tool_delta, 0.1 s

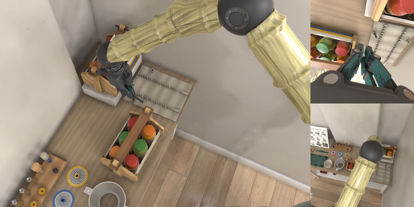R -71 1029 546, 21 97 -8, 51 -4 86, 7. Camera 2003, 3 90 43, 100 -4 0

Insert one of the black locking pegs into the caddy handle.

R495480507503487495494
